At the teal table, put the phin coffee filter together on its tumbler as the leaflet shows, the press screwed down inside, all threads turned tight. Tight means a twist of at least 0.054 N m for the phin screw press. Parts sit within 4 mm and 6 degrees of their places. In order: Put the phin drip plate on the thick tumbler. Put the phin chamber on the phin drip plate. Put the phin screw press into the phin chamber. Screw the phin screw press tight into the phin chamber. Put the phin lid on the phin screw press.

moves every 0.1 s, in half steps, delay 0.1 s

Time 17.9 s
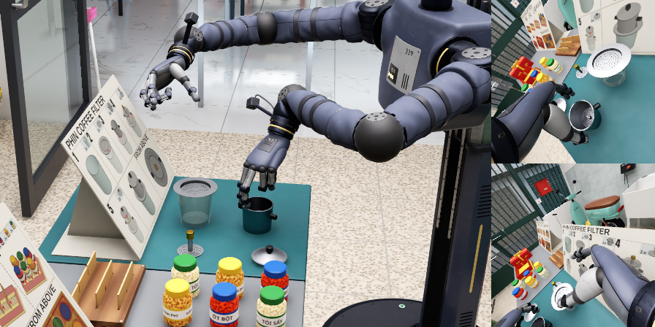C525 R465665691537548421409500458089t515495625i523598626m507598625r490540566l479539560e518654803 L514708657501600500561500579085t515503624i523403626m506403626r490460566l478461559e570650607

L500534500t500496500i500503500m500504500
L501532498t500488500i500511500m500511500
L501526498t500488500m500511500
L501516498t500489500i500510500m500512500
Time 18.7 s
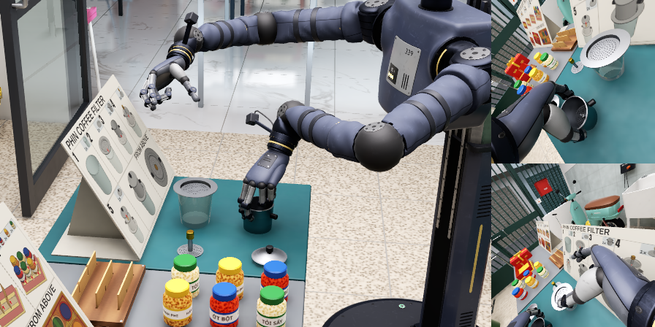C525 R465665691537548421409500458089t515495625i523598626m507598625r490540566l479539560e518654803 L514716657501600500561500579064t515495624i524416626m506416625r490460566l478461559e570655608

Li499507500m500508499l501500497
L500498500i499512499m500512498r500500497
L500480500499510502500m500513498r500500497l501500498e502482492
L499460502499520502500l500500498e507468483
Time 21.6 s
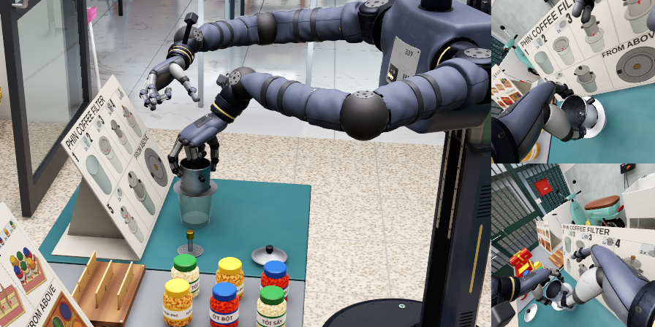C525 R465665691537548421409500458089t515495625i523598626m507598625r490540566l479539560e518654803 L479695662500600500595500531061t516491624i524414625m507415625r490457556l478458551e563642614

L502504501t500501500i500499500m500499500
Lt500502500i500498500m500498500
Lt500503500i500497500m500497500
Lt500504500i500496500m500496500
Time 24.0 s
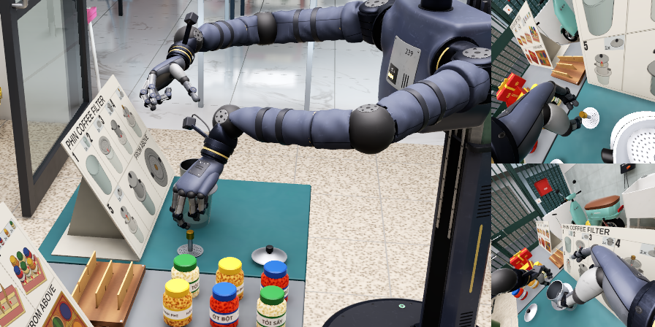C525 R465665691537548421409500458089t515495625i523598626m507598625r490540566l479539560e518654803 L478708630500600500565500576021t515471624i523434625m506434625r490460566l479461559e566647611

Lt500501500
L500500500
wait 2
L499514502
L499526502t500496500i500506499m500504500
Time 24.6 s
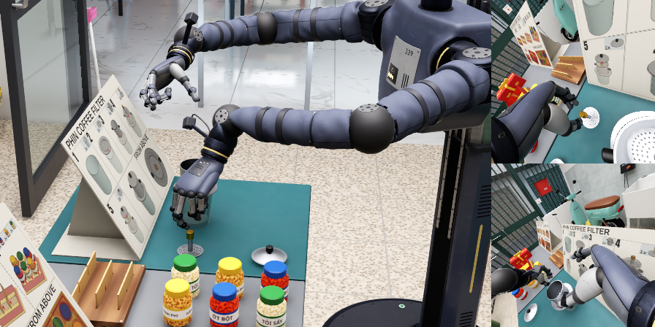C525 R465665691537548421409500458089t515495625i523598626m507598625r490540566l479539560e518654803 L478708630500600500565500576026t515474624i523432626m506433625r490460567l479461560e566647611

L500530500t500495500i500507499
L500526500t500495500i500506500m500504500
L502524501t500496500i500504500m500504500
L502520501t500496500i500504500m500504500
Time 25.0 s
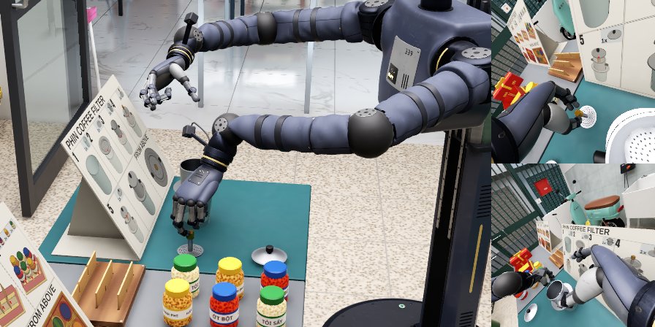C525 R465665691537548421409500458089t515495625i523598626m507598625r490540566l479539560e518654803 L478714630500600500565500576017t515469624i523439625m506436625r490460567l479461560e566650612

L500512500t500496500i500505500m500504500
Lt500498500i501500500m500505500
Lt500501500i500499500m500502500
Lt500492498i499504499m500502499r500500499l500500499
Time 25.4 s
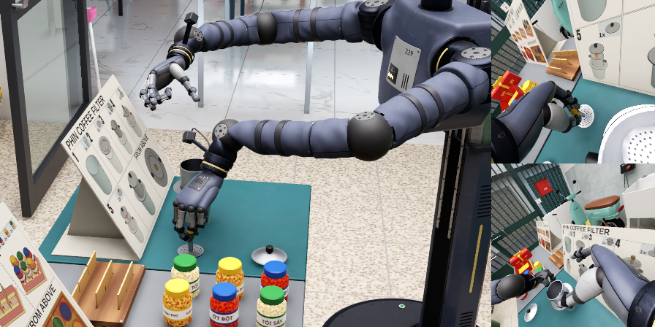C525 R465665691537548421409500458089t515495625i523598626m507598625r490540566l479539560e518654803 L478717630500600500565500576010t515467625i524442626m506441625r490460567l479461560e566652613

Lt501486496i499507498m500504498r500500497l500500497
Lt501490497i499505498m500502498l501500497
Lt501490497i499505498m500504498r500500497
Lt501489496m499505497r500500497l501499498
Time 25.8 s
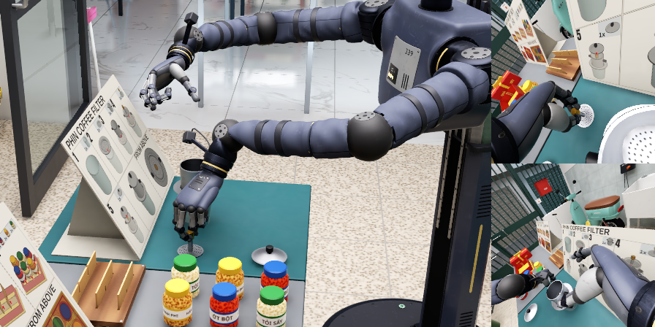C525 R465665691537548421409500458089t515495625i523598626m507598625r490540566l479539560e518654803 L478717630500600500565500576008t515465624i524443625m507441625r490460564l479461557e566652613

R501504498t500502500i500498500m500498500 L500498500t501488496i499507498m499506498r500500497l501500498
R506524485t500506501m500497500l500500499 L500490500500498500500t501487496r500500497l500500498
R515548470t500502500m500498500l501500500 L500478500500494500500m500507498r500500497l500500498
R524570454t500506501i500498500m500497500r500500499l500500499 L500470500500492500500t502487496m500507497l500500498
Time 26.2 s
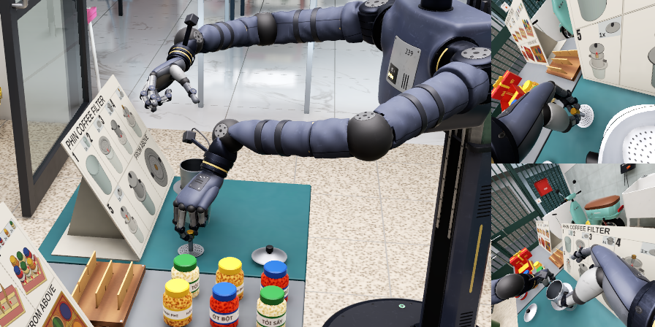C525 R466667690537548421409500458085t515497625i523596626m507597625r490540566l479539560e518655802 L478716630500600500564500577007t515464624i524443625m506441625r490460561l479460555e565652613

R526584446t500498500i500501500m499500500r500501500l500500501 L500466500500492500500i498507498r500499497l500499498
R526584446i500501500m500501500r500500501 L501460503500492500500t502486495i498507497l500499498
R524578449t500497499r500500501 L501456505500490500500e494476503
R523562456 L499452509500488500500i498508497r500499499l500499499e488474509
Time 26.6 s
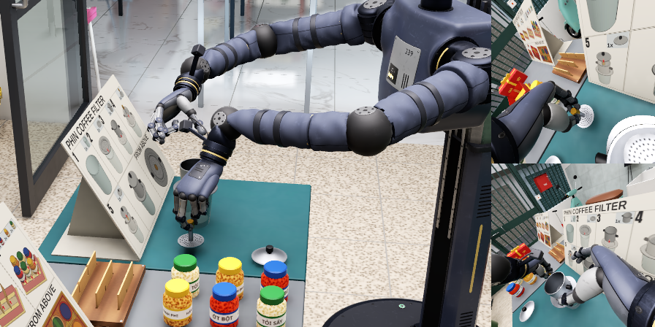C525 R471684679537548421409500457083t515498625i523597626m506596625r490540566l478539560e518662796 L478709630500600500559500580007t515464624i524443625m506441625r490460558l479459552e565649613

R519548463 L500446512500486500500t502485495m500508496e487470511
R515534470 L500444516500484500500r499499499
R513526473 L501440519498484499500r499499499
R513520473 L500442521500486500500t502484494r500498499
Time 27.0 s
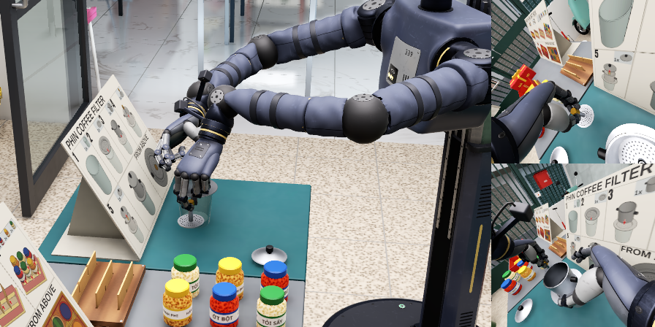C525 R475695671537548421409500457085t515497624i523597626m507597625r490540566l478539560e517667790 L478698632500600500551500586007t515464624i524443625m506441625r490459557l478458551e562643615

R513520473 L500444521500486500500
R512516475 L501450519501486498500
R510512478t500504500i500497500m500496500 L501454519501488498500i498509497
R507508488t500512500i500490500m500488500 L500460516500490500500
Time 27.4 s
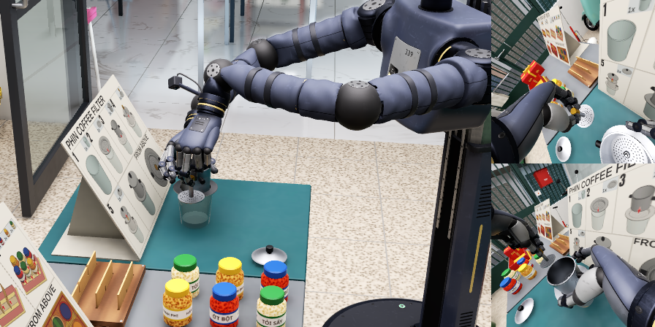C525 R478699665537548421409500458085t515497624i523597626m507597625r490540566l478539560e517668785 L478686637500600500541500591007t515464624i524443625m506441625r490457556l478458551e559638619

Rt500512500i500490500m500488500 L501464514500492500500
Rt500511500i500490500m500488500 L500468512500492500500
Rt500505500i500490500m500495500 L499474509498492499500
Rt500501500i500502500m500499500l500500499 L500480507
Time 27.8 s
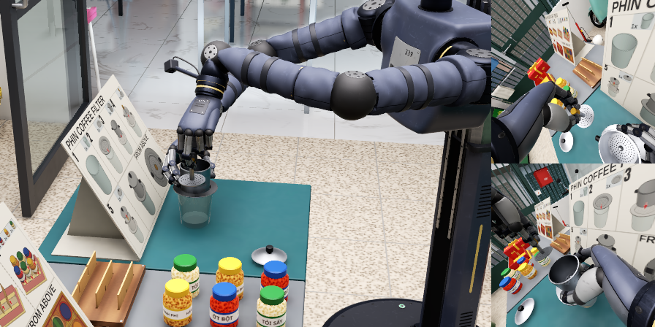C525 R479700663537548421409500458064t515508624i523586626m506585626r490540566l478539560e517669784 L478678640500600500535500594007t515464624i524443625m506441625r490457556l478458551e557634622

Rt501515500i500497500m500494499r500500498l500500498 L500482507500496500500e499484506
R500498500t502530496i499491499m499488497r500500497l501500497
Rt503538492i499483498m499482495r500500497
R500496500t502535492r500500497l501501497
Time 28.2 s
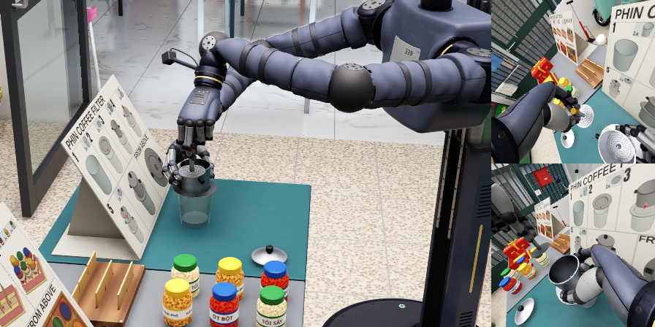C525 R479700664537548421409500458061t515509625i523586626m506585626r490540565l478539558e517668784 L478674641500600500532500595007t515464624i524443625m506441625r490457556l478458551e556631624

R498494499t502536492i499481498m500479496r500500497
R500494500r500500497l501500498
Rm500480496r500500497l500500498
hold
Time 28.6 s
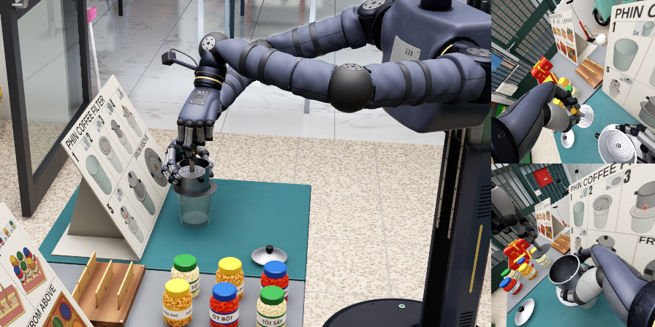C525 R478700663537548421409500458060t515510625i524585625m506584625r490540561l479540555e517668784 L478675641500600500532500595007t515464624i524443625m506441625r490457556l478458551e556632624

Rr500501497l500500498
Lt503484494i498509496m499509496
Rr500501498l500501498
hold
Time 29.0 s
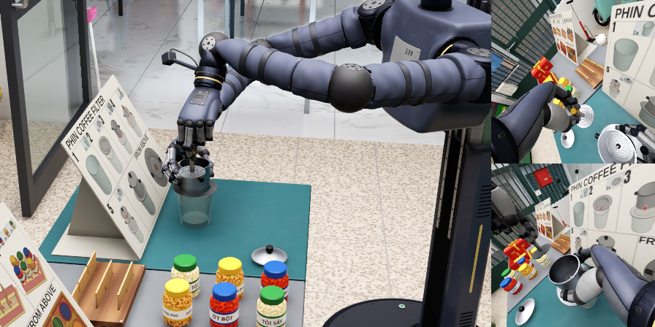C525 R478699663537548421409500458060t515510625i524585625m506584625r490541558l479540553e517668784 L478675641500600500532500595007t515464624i524443625m506441625r490457556l478458551e556632624

hold
Rr499501499l500501499 L500498528
L500498556
L500500576
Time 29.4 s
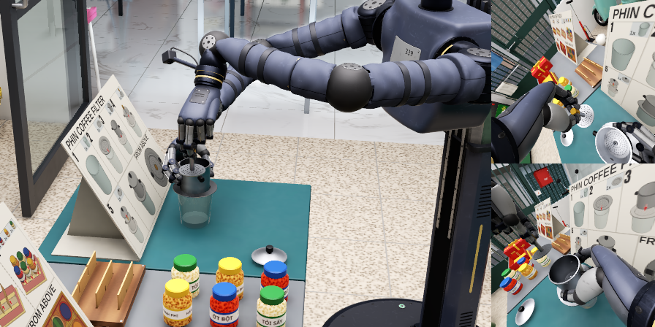C525 R479699663537548421409500458060t515510625i524585625m506584625r490542557l478541551e517668784 L478675645500600500532500595006t515464624i524443625m506442625r490457556l478458551e556632625

Rr500502499 L500500581
L499504571
L499512550
L500524528
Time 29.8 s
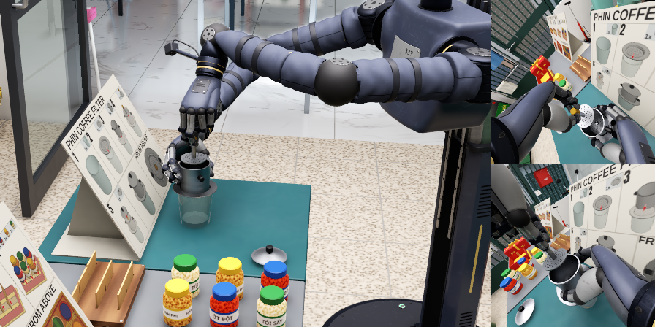C525 R478699664537548421409500458060t515510625i524585625m506584625r490543556l478542551e517668784 L478676660500600500532500595006t515464624i524443625m506442625r490457556l478458551e551633635

L501534510e501510503
Re496492500 L502540501
L501538498
L503534499
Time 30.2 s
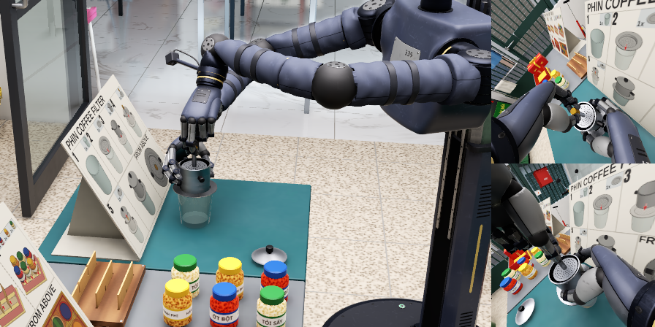C525 R478699663537548421409500458060t515510625i524585625m506584625r490543556l478542551e516667784 L478684663500600500532500595006t515464624i524443625m506442625r490457556l478458551e550636637

L503530499
L501516498
hold
hold
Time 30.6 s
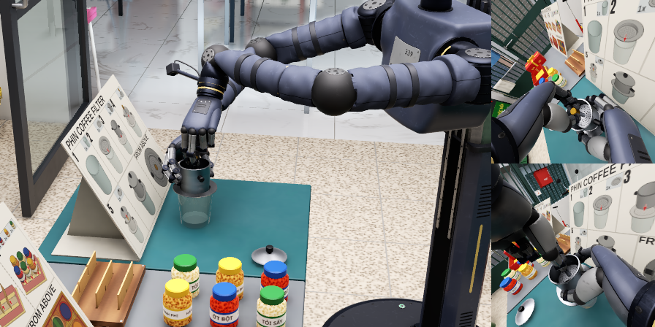C525 R478700664537548421409500458060t515510625i524585625m506584625r490543556l478542551e516667784 L478688662500600500532500595006t515464624i524443625m506442625r490457556l478458551e550638637

hold
hold
L500500500
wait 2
L502502501
L502504501
L500506500
L500506500
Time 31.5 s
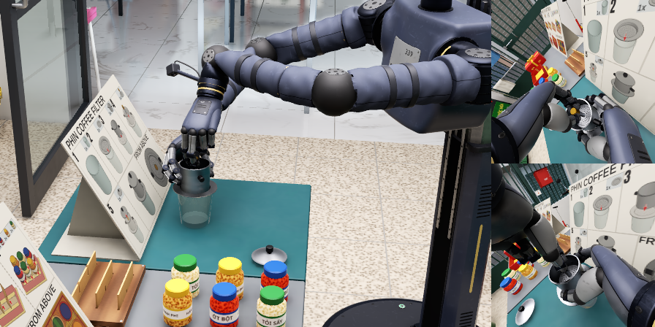C525 R479699664537548421409500458060t515510625i524585625m506584625r490543556l478542551e516667784 L478689662500600500532500595006t515464624i524443625m506442625r490457556l478458551e550639637

L500506500500504500500
L500504500500524500500
L501500498500550500500
L502500497500582500500
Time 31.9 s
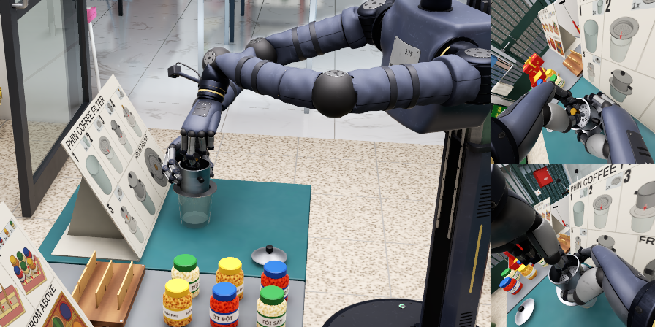C525 R478700664537548421409500458060t515510625i523585625m506584625r490543556l478542551e516667784 L478690663501600500543500590007t516465624i524444625m506442624r490457556l478458551e552639632

L502500497500606500500e548496408
L501500498500618500500
Re501500503 L501500498500618500500e554502423
L501500498500608500500e543498442
